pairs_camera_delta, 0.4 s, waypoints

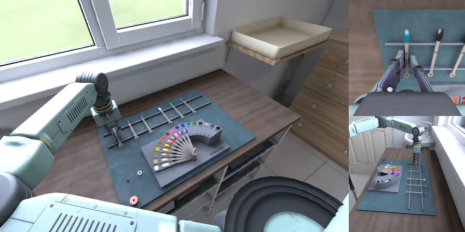R -239 75 663, 4 71 70, 87 -37 33, 14. Base. Camera 546, -3 -71 -70

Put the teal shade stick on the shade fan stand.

rotation rx=+0.0 ry=-0.4 rz=-0.4 grip=-14
